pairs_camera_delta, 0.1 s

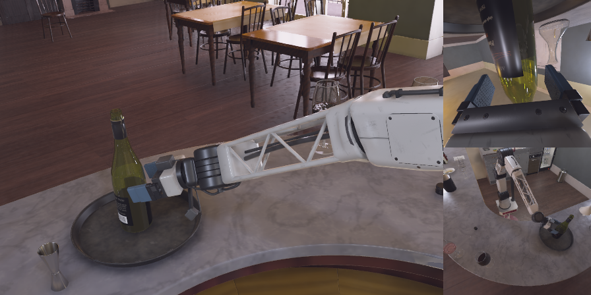R -185 82 1004, -92 20 33, -20 47 -86, 94. Camera 1709, -6 -88 -46

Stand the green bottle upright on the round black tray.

position x=+38 y=-18 z=-18 rotation rx=+0.0 ry=+0.0 rz=-0.1
